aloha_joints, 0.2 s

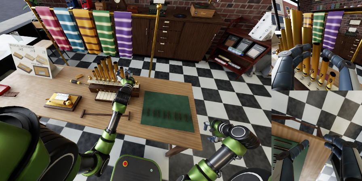R joints 40 -6 129 35 -98 125, 393 -407 71, 5 -8 -100, -90 -43 -1, 39, tips 0 -29 145, 12 28 146, -12 27 146. L joints -11 -2 121 -10 -29 99, 645 220 269, 83 56 0, 56 -83 1, 32, tips 0 25 145, 12 -24 146, -12 -24 147. Torso joints 551. Base. Head 11 52. Camera 107 14 770, 61 12 -79, 20 -98 0
[-0.193, -0.028, 2.105, -0.181, -0.509, 1.735, 0.25, 0.000, 0.025, 0.145, 0.012, -0.024, 0.146, -0.012, -0.024, 0.147, 0.701, -0.098, 2.252, 0.607, -1.704, 2.189, 0.31, 0.000, -0.029, 0.145, 0.012, 0.028, 0.146, -0.012, 0.027, 0.146, 0.551, 0.000, 0.000, 0.000, 0.201, 0.902]

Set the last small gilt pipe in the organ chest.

[-0.258, -0.143, 2.210, -0.315, -0.512, 1.853, 0.44, 0.000, 0.037, 0.145, 0.012, -0.036, 0.146, -0.012, -0.035, 0.147, 0.701, -0.098, 2.252, 0.607, -1.704, 2.189, 0.31, 0.000, -0.029, 0.145, 0.012, 0.027, 0.146, -0.012, 0.027, 0.146, 0.551, 0.000, 0.000, 0.000, 0.201, 0.902]
